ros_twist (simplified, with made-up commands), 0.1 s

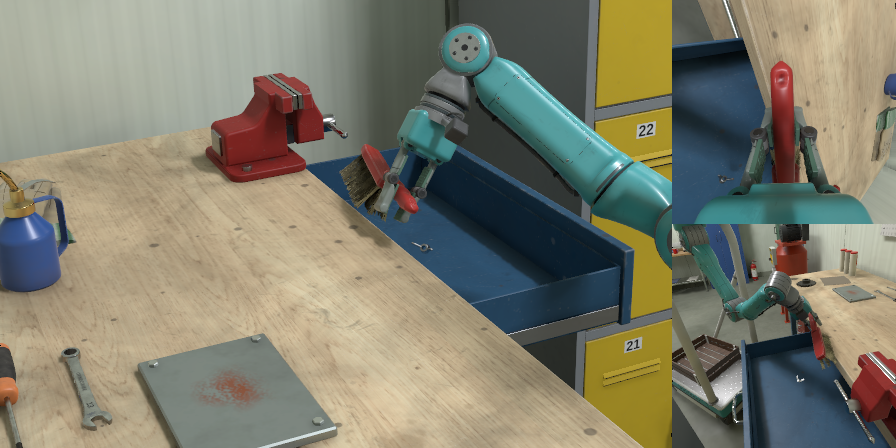R 1017 -66 195, 31 52 -80, 71 43 56, 20. Camera 521 1280 781, 37 -84 -39, -92 -38 -5

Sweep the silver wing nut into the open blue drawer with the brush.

twist: {linear: {x: -0.007, y: -0.010, z: 0.001}, angular: {x: 0.00, y: 0.00, z: 0.00}}
gripper: {position: 0.000}
